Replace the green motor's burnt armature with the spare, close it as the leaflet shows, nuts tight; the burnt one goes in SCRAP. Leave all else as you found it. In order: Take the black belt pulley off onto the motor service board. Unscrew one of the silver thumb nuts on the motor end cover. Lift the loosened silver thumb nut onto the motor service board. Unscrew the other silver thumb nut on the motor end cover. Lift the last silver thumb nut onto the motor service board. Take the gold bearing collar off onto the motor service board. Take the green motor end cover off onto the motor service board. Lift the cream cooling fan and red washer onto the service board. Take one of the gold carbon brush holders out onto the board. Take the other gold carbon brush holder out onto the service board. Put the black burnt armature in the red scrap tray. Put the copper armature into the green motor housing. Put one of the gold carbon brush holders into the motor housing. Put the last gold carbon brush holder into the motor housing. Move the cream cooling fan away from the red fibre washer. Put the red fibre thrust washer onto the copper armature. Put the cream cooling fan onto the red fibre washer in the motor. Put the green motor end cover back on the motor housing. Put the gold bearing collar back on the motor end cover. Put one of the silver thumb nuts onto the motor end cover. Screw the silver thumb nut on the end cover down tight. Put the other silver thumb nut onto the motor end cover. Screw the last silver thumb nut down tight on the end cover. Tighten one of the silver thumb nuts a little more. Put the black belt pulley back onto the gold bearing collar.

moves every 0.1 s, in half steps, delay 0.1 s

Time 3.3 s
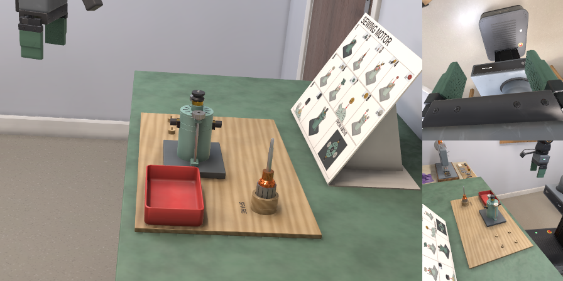C523 R435592564500600501482501402094e357510561

hold
B504500502
B515500506
B529500512
B542501517
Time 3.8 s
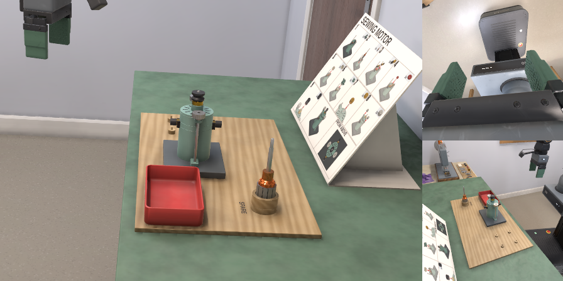C523 R439592564500600501483501401094e359510561

B553501521
B559501522
B562501523
B559501524
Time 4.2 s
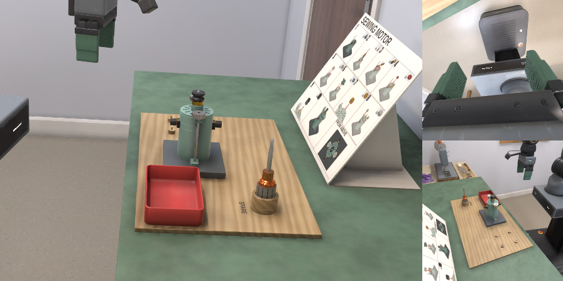C523 R465592566500600501490501401094e387510558

B553501522
B544501517
B531501512
B516500505
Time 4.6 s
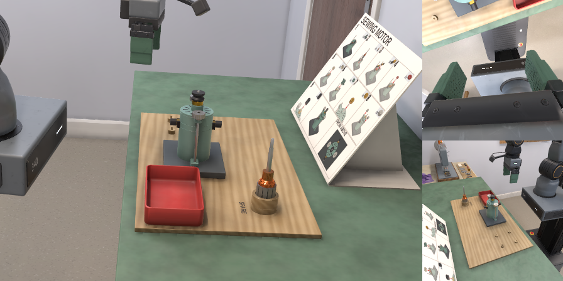C523 R483593570499600501495501400094e403510557

hold
hold
hold
hold
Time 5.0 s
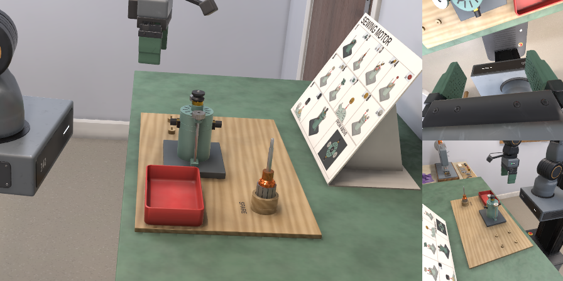C523 R484592570500600501495501400094e407510557

hold
R500498500
R503492500
R510486503500498500500
R527492509500496500500
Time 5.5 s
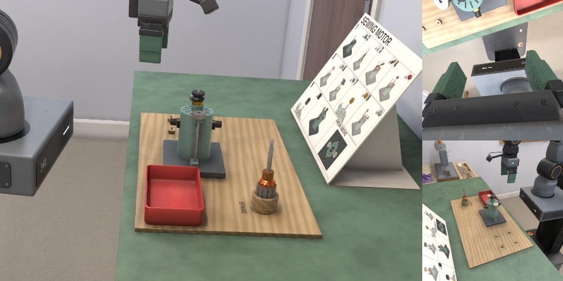C523 R485591570500600501496501400094e407510557

R549504515500494500460
R567518519500492500460
R577530521500490500460
R571542521499490498500
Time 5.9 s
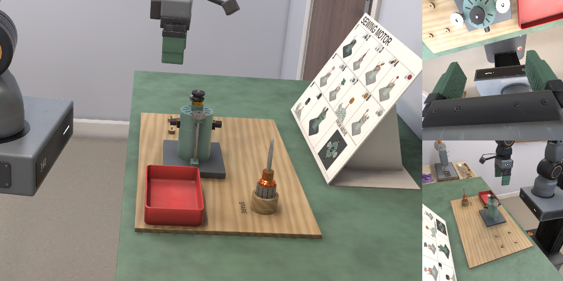C523 R498594574499600500502500400094e422511559

R562550518499490498500
R540544512500492497460
R519534505502496499461
R506518501
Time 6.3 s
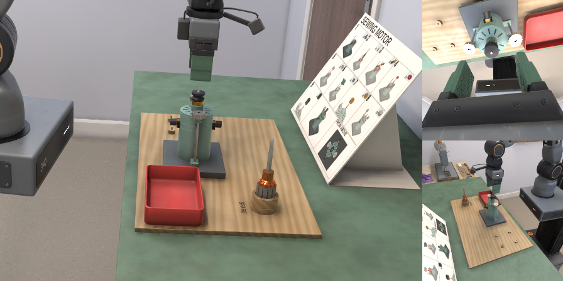C523 R507602577500600500507500400063e432514562

hold
hold
hold
hold
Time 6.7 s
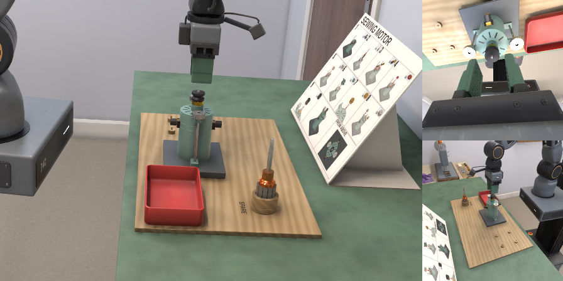C523 R507604577500600500507500400038e434514562

hold
R498512501500498500500
R497526502
R497540502500498500500
R498544501500498500500
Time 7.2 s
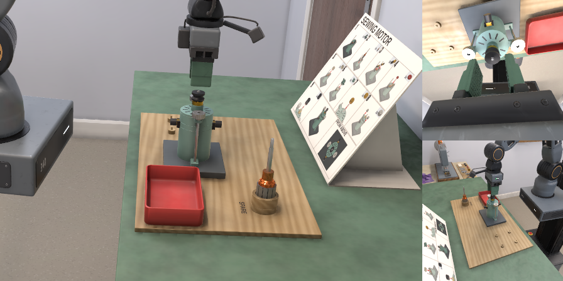C523 R507607577500600500508500400038e435515562

R500534500
R500520500
R500510500
hold
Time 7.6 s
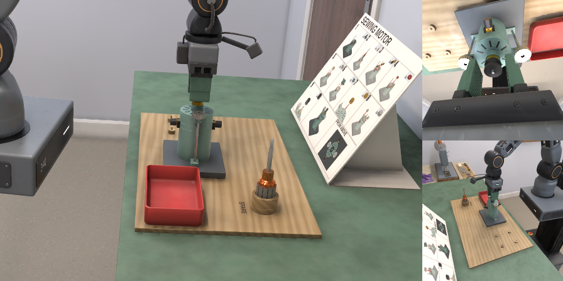C523 R507614577500600500509500400038e438516563

hold
R500498500500500500479
hold
hold
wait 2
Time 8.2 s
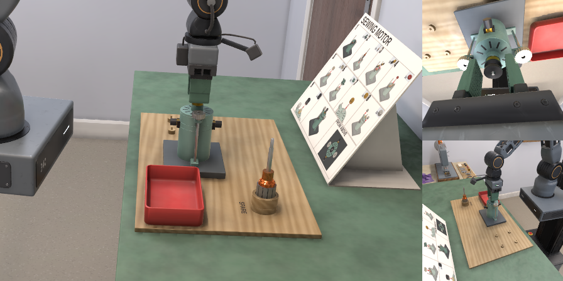C523 R507614577500600500509500400038e439516563

hold
hold
hold
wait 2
R500482500500500500490
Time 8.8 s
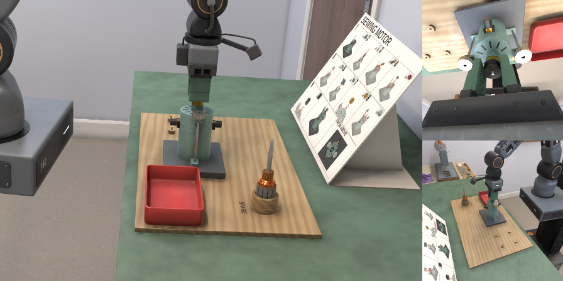C523 R507614577500600500509500400025e439516563

R500464500
R498448501
R495444504
R483462523
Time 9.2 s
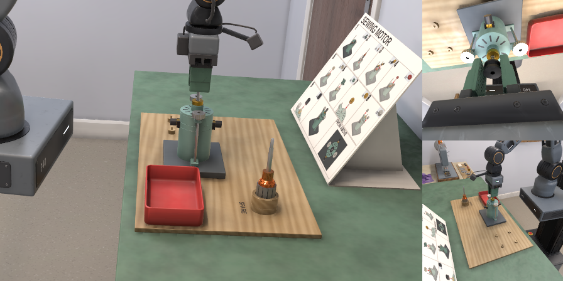C523 R507608577500600500509500400025e435515562

R469490544
R456520561
R450540569
R450554569
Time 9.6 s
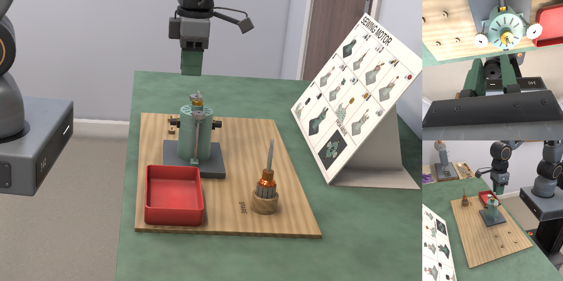C523 R501604586500600500509500400025e430513564

R451564568
R456572561
R458578557
R464586548
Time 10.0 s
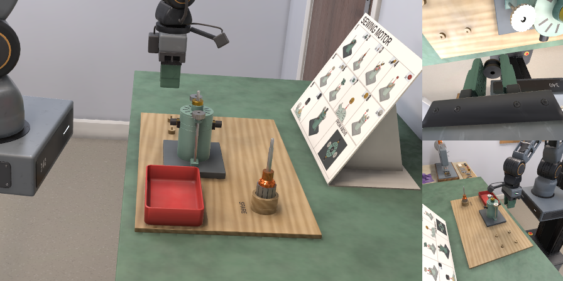C523 R489620601500600500509500400025e434515571

R470592540
R479592529
R488588517
R495568506
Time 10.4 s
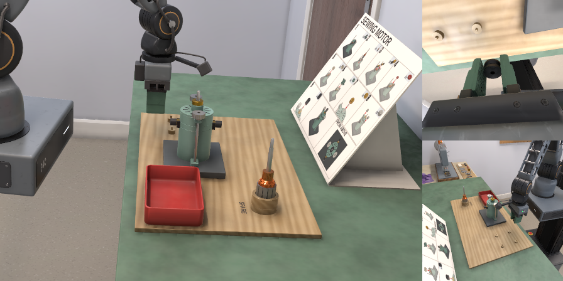C523 R484636609499600500509500400025e441520578

R500544503
R500528500
R500520500
hold
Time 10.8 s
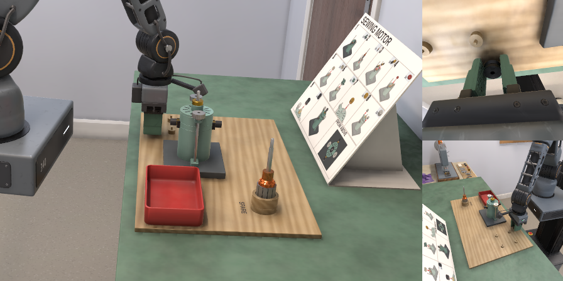C523 R483648609499600500509500400025e448526584

hold
R499502498500500500513
hold
hold
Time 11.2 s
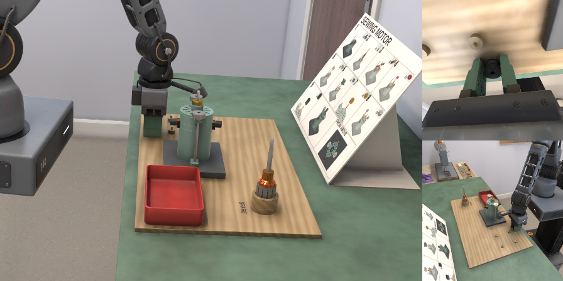C523 R483648609500600500509500400025e448526584

R500502500
R500498500500502500500
R500482500500512500500
R502462499500528500500
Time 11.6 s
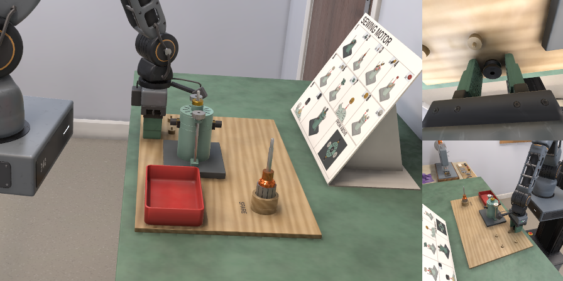C523 R483648609500600500507500400038e448526584

R503436498500562500500
R506420495500596500497
R513414487500612500500
R521414481500618500500
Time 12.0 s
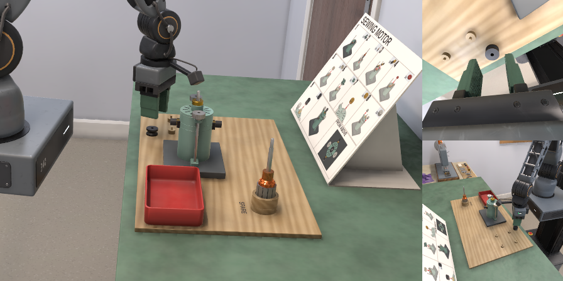C523 R485632608500600500446500416038e438518576

R528418474500618500500
R536424468498618501500
R545436457500618503500
R553448451500620500500
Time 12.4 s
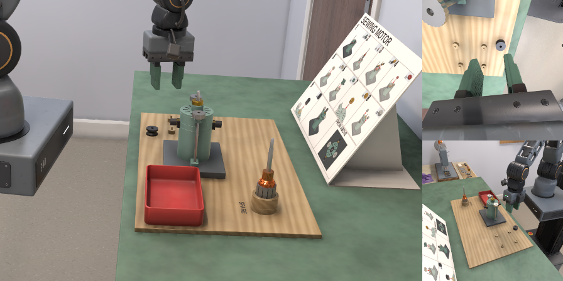C523 R491617603499600500403499477035e433515571

R559466445500618500500
R559482445500610500500
R549498455498588501500
R531510471497560500500
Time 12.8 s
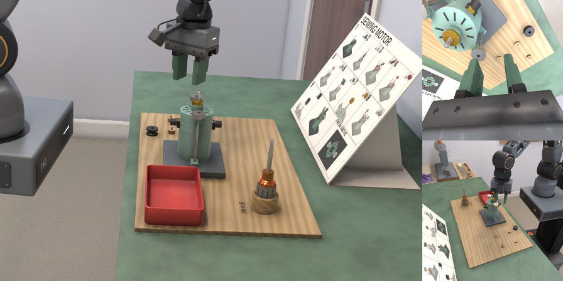C523 R503610591499600501418498557035e435515567

R515510486499532498500
hold
hold
hold
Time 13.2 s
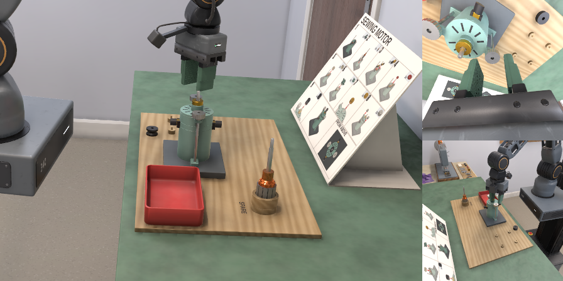C523 R506612589499600501431499573035e438516566

R500518500
R500534500
R501538502
R500528500
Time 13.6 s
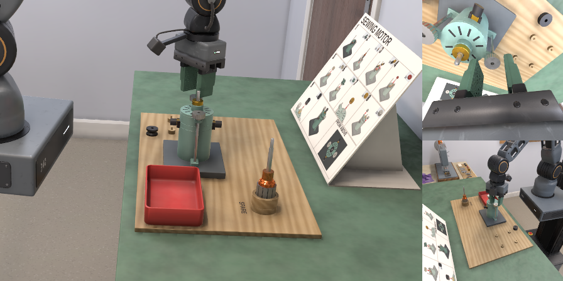C523 R506616589499600501431499572035e440517567

R500516500
hold
R500500500
R500498500500500500482
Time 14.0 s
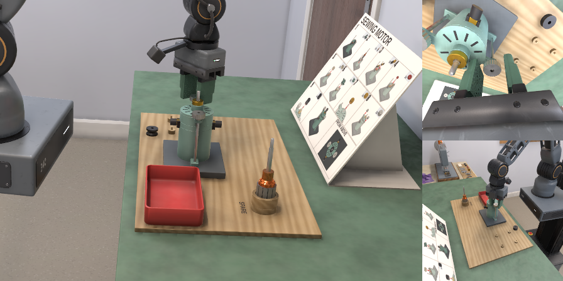C523 R506619589499600501431499572035e442518568

hold
hold
hold
hold
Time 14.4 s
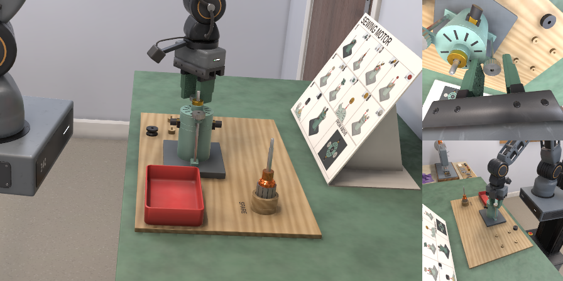C523 R506619589499600501431499572025e442518567

hold
hold
R500500500500500500492
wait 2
R500500500500450500500
R500500500500400500500
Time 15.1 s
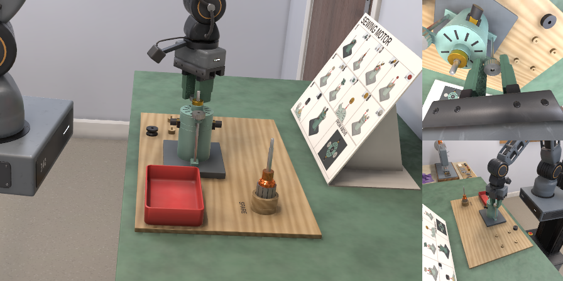C523 R506619589499600501422499562024e442518567

R500500500500382500500
R500500500500380500500
R500500500500378500500
R500500500500378500500
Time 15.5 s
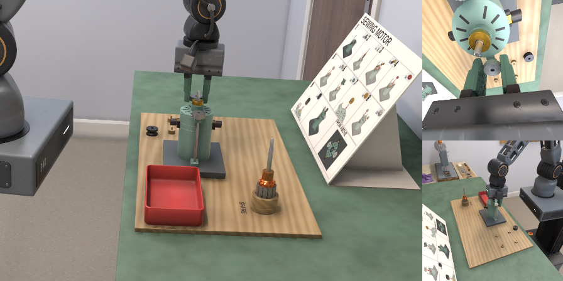C523 R506619589499600500402499479024e442518568

R500500500502378499500
R500500500502378499500
R500500500500380500500
R500500500500378500500
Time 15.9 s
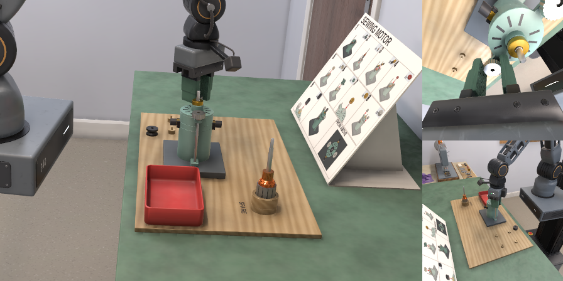C523 R506619589499600501455500410024e442518567

R500500500500378500500
R500500500500378500500
R501500502502380499500
R501500502502380499500
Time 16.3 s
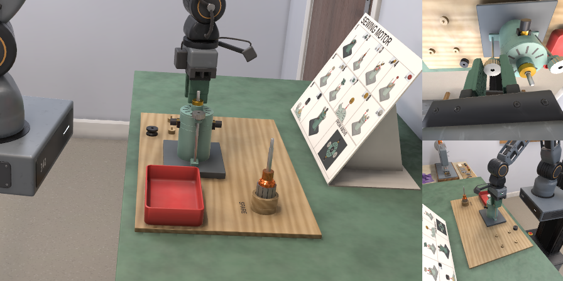C523 R506619589499600500542501409024e442518567

R501500502500380500500
R501500502500378500500
R501500502502378499500
R501500502502380499500
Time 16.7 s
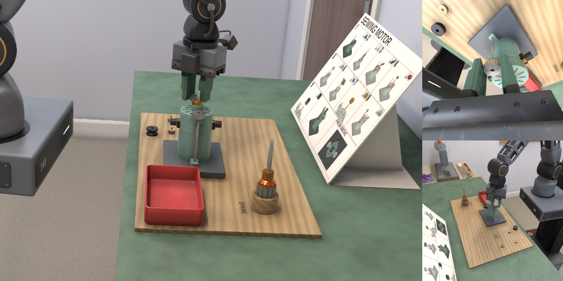C523 R506619589499600500594501465024e442518567

R501500502500378500500
R500500503500380500500
R500500503500378500500
R498500501500380500500
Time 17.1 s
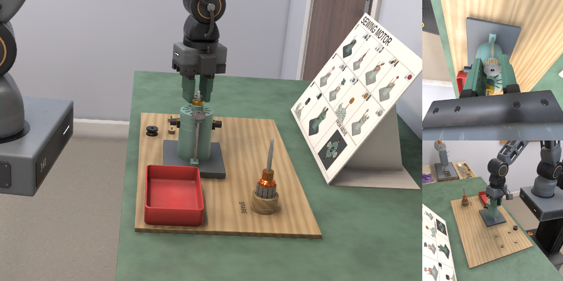C523 R506619589500600500579500561024e442518567

R498500501500380500500
R498500501500388500510
R498500501500428500509
R498500501500480500500
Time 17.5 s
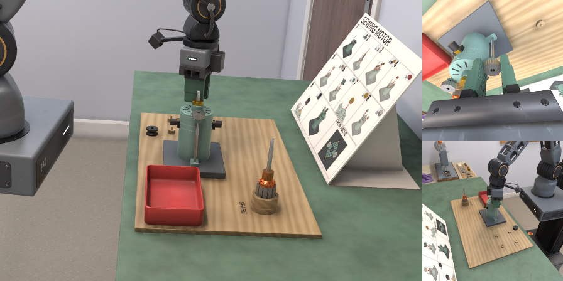C523 R506619589500600500517500599024e442518567

R498500501500544500500
R500500500500594500500
R500500500500618500500
R500500500500622500500
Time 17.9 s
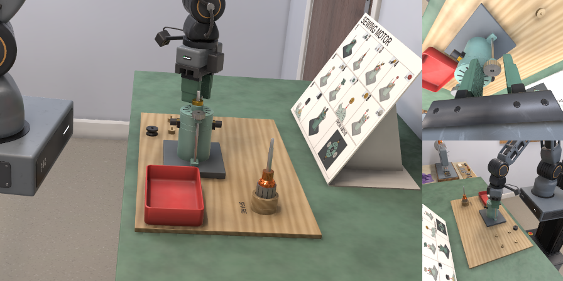C523 R506619589500600500557500582033e442518568

R500500500500622500500
R500500500500620500500
R500500500500622500500
R500500500500622500500
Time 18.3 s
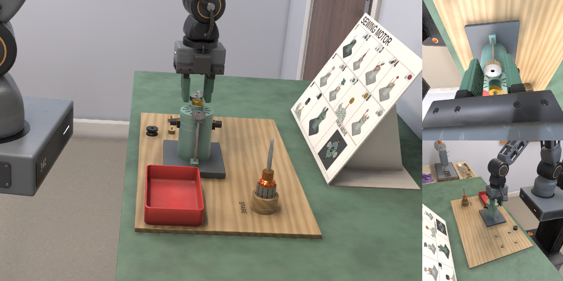C523 R506619589500600500600500506033e442518568

R500500500500620500500
R500500500500620500500
R500500500502620499500
R500500500502620499500
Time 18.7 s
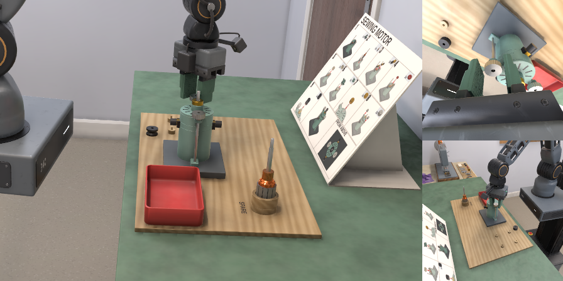C523 R506619589500600500567500426033e442518568

R499500498500620500500
R502500499501622502500
R500500500501622502500
R500500500500620500500
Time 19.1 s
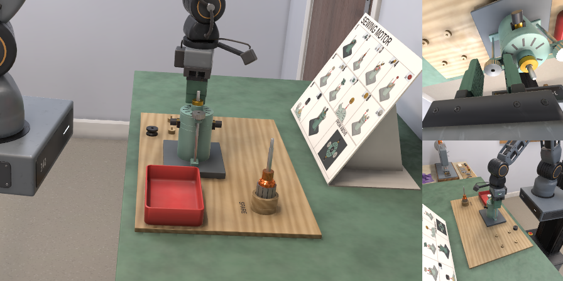C523 R506619589500600501484501401033e442518567

R500500500500620500500
R500500500500622500500
R500500500500622500500
R500500500500620500500
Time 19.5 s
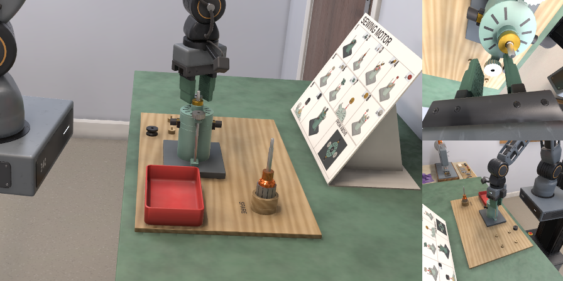C523 R506619589500600501413500451033e442518567

R500500500500620500500
R500500500500620500500
R500500500500622500500
R500500500500614500487
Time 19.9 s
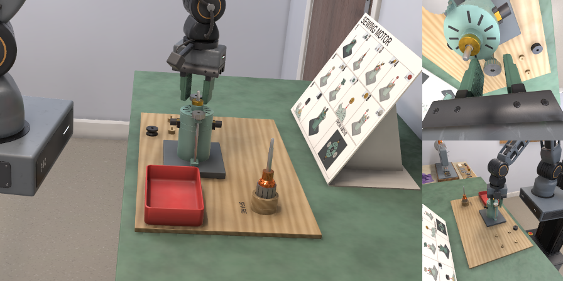C523 R506619589500600500407500537033e442518568

R500500500500572500500
R500500500500520500500
R500500500500454500500
R500500500500404500500
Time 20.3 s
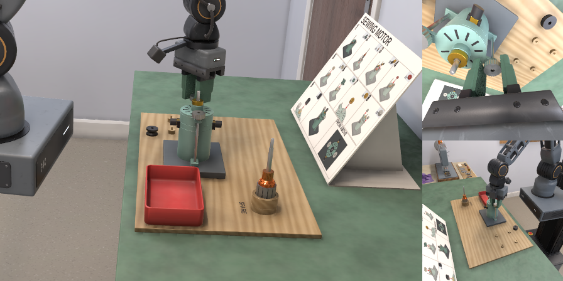C523 R506619589500600500422500562025e442518568

R500498500500382500500
R500498500500378500495
R500498500500378500500
R500500500500380500500
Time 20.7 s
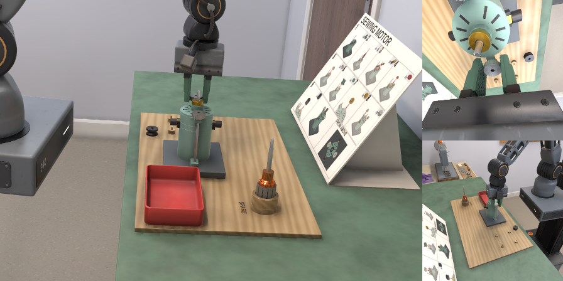C523 R506619589500600500402500479025e442518568

R500500500500378500500
R500498500500378500500
R500500500500380500500
R500500500500380500500
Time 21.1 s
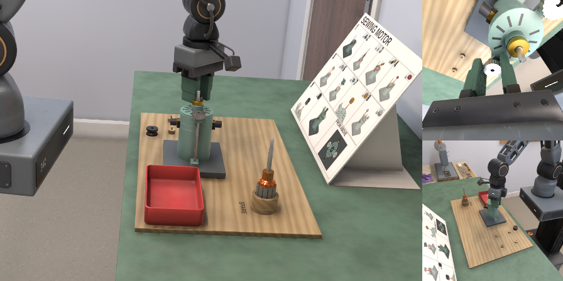C523 R506619589500600500445500416025e442518567

R500500500500378500500
R500498500500378500500
R501498502500378500500
R501498502500378500500
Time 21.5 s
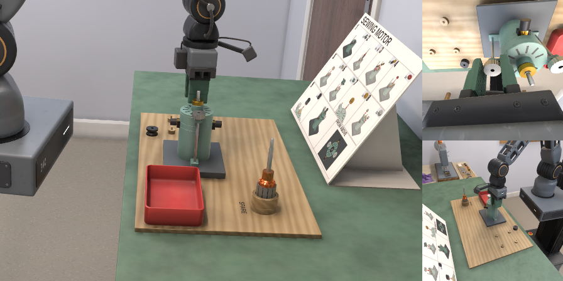C523 R506619589500600500531501405025e442518567

R501498502500378500500
R501498502500380500500
R501498502500380500500
R501498502500378500500
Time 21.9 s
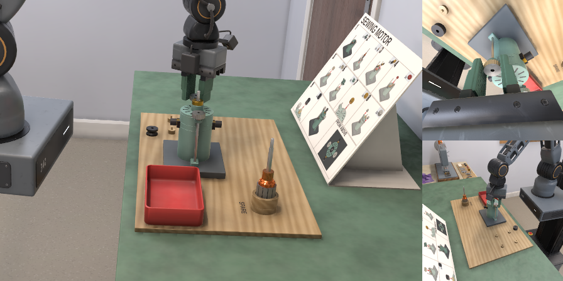C523 R506619589500600500597501476025e442518567

R501498502500378500500
R501500502500378500500
R500500503500380500500
R498498501500378500500
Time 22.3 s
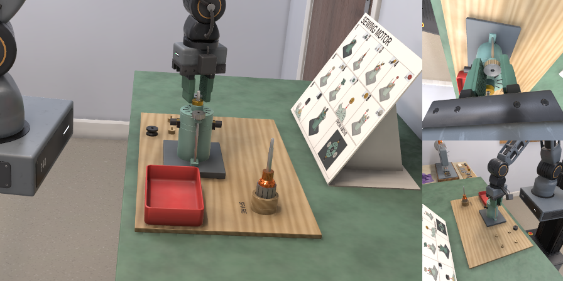C523 R506619589500600500586500551025e442518567

R498500501500378500500
R498500501500388500510
R498500501500428500508
hold
